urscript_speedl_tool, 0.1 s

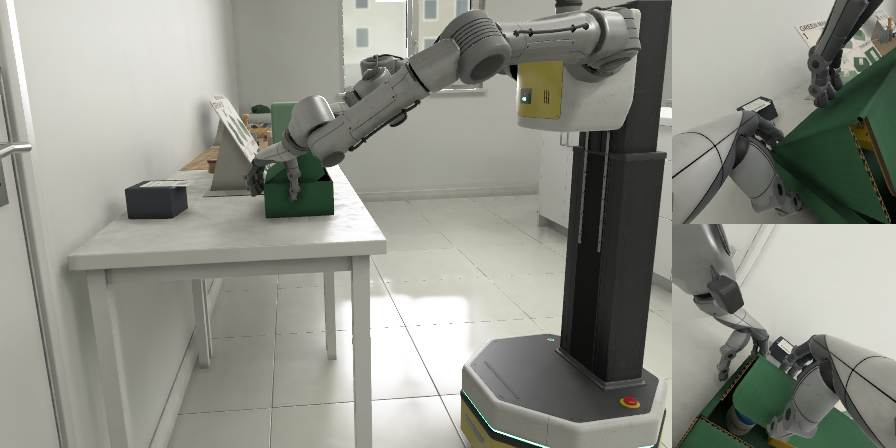R -68 159 1356, -35 94 -3, -93 -35 -9, 68, tips 12 7 134, 25 92 136, 7 92 135, -12 92 131. L -144 234 1282, -3 94 34, 91 17 -39, 73, tips 11 -7 134, 25 -96 135, 7 -95 135, -12 -96 132. Base. Camera 1096, -1 24 97, 100 3 0

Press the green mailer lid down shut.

speedl(in_tool([0.003, -0.046, 0.041, 0.14, 0.03, 0.01]), a=5) # right
rq_move(123) # right
set_thumb([0.000, 0.012, 0.003]) # right
set_index([0.000, 0.000, 0.000]) # right
set_middle([0.000, 0.000, 0.000]) # right
set_ring([0.000, 0.000, 0.000]) # right
speedl(in_tool([0.000, 0.000, 0.000, 0.00, 0.00, 0.00]), a=5) # left
rq_move(76) # left
set_thumb([0.000, 0.000, 0.000]) # left
set_index([0.000, 0.000, 0.000]) # left
set_middle([0.000, 0.000, 0.000]) # left
set_ring([0.000, 0.000, 0.000]) # left
set_base([0.000, 0.000, 0.00])
